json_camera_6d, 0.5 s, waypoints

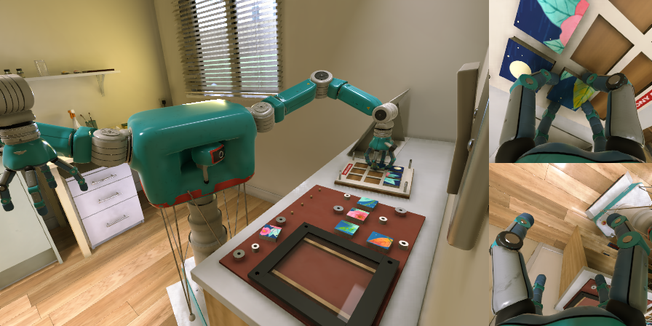R -426 71 538, 8 92 39, 87 -25 42, 120, tips 0 -67 123, 66 0 123, 0 66 123, -66 0 123. L 548 9 1014, 10 92 39, -73 33 -60, 46, tips 0 30 123, 29 0 123, 0 -30 123, -30 0 123. Base. Camera 472, -8 -92 -38
{"right": {"position": [-0.426, 0.071, 0.538], "rotation": [-0.486, -0.303, 0.820, 0.870, -0.255, 0.421], "gripper": 0.120, "thumb": [0.000, -0.067, 0.123], "index": [0.066, 0.000, 0.123], "middle": [0.000, 0.066, 0.123], "ring": [-0.066, 0.000, 0.123]}, "left": {"position": [0.548, 0.009, 1.014], "rotation": [0.681, 0.223, -0.698, -0.726, 0.331, -0.602], "gripper": 0.046, "thumb": [0.000, 0.030, 0.123], "index": [0.029, 0.000, 0.123], "middle": [0.000, -0.030, 0.123], "ring": [-0.030, 0.000, 0.123]}, "base": [0.000, 0.000, 0.000]}

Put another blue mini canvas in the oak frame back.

{"right": {"position": [-0.426, 0.071, 0.538], "rotation": [-0.486, -0.303, 0.820, 0.870, -0.255, 0.421], "gripper": 0.120, "thumb": [0.000, -0.067, 0.123], "index": [0.066, 0.000, 0.124], "middle": [0.000, 0.066, 0.124], "ring": [-0.066, 0.000, 0.124]}, "left": {"position": [0.545, 0.008, 1.015], "rotation": [0.680, 0.226, -0.697, -0.727, 0.331, -0.602], "gripper": 0.051, "thumb": [0.000, 0.032, 0.123], "index": [0.031, 0.000, 0.123], "middle": [0.000, -0.032, 0.123], "ring": [-0.033, 0.000, 0.123]}, "base": [0.000, 0.000, 0.000]}
